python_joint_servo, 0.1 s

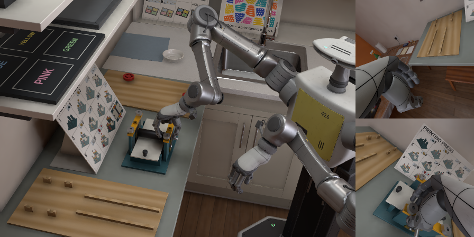R joints 114 76 -119 135 66 -80 129, 574 -319 143, 0 0 -100, 68 -73 0, 35, tips 14 25 134, 26 77 136, 7 77 136, -11 45 67. L joints 83 50 -63 140 62 -101 101, 526 58 183, 0 -1 -100, -100 2 0, 30, tips 15 -28 134, 25 -74 135, 7 -73 135, -11 -74 131. Torso joints 727. Base. Camera 1345 787 1235, -47 -64 -60, -83 56 6
right.servo_j([1.993, 1.332, -2.072, 2.351, 1.155, -1.401, 2.244])
right.gripper.move(0.035)
right.move_thumb(0.014, 0.025, 0.134)
right.move_index(0.026, 0.077, 0.136)
right.move_middle(0.007, 0.077, 0.136)
right.move_ring(-0.011, 0.045, 0.067)
left.servo_j([1.441, 0.869, -1.105, 2.437, 1.077, -1.768, 1.761])
left.gripper.move(0.030)
left.move_thumb(0.015, -0.028, 0.134)
left.move_index(0.025, -0.074, 0.135)
left.move_middle(0.007, -0.073, 0.135)
left.move_ring(-0.011, -0.074, 0.131)
torso.move(0.727)
base.move(0.000, 0.000, 0.000)

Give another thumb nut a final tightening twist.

right.servo_j([2.020, 1.350, -2.056, 2.353, 1.187, -1.411, 2.208])
right.move_thumb(0.015, 0.025, 0.134)
right.move_index(0.026, 0.076, 0.136)
right.move_middle(0.007, 0.076, 0.136)
right.move_ring(-0.010, 0.044, 0.070)
left.servo_j([1.441, 0.869, -1.105, 2.438, 1.077, -1.769, 1.762])
left.gripper.move(0.029)
